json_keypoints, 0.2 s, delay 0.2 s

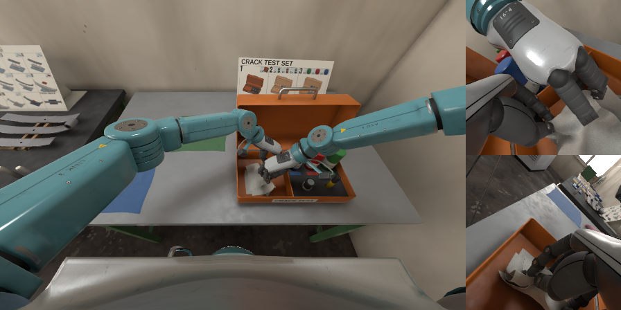R 390 -135 886, 0 6 -100, -1 100 6, 0, tips 15 49 121, 29 52 124, 4 58 125. L 455 -134 886, -7 -1 -100, -1 100 -1, 0, tips 15 -46 122, 21 -55 125, 4 -54 125. Base. Head 0 54. Camera 126 0 1398, 58 0 -81, 0 -100 0
{"right": {"points": [390.3, -142.1, 1005.8, 390.0, -145.1, 885.4, 389.9, -125.1, 886.6], "thumb": [14.8, 48.6, 121.2], "index": [28.9, 52.5, 124.1], "middle": [3.6, 57.5, 125.0]}, "left": {"points": [463.6, -132.7, 1005.3, 454.8, -124.3, 885.5, 455.0, -144.3, 885.8], "thumb": [14.7, -45.5, 122.2], "index": [21.3, -55.0, 125.1], "middle": [4.5, -54.3, 124.6]}, "base": [0.0, 0.0, 0.000], "head": [0.001, 0.948]}

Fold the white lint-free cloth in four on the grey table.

{"right": {"points": [389.6, -119.9, 1026.6, 389.3, -123.6, 906.2, 389.2, -103.2, 907.3], "thumb": [19.1, 70.1, 109.6], "index": [20.0, 38.2, 116.0], "middle": [4.7, 48.0, 120.4]}, "left": {"points": [464.1, -110.4, 1026.6, 455.2, -102.1, 906.8, 455.4, -122.1, 907.1], "thumb": [18.7, -70.4, 109.1], "index": [19.6, -35.3, 115.7], "middle": [5.0, -45.7, 120.0]}, "base": [0.0, 0.1, 0.000]}
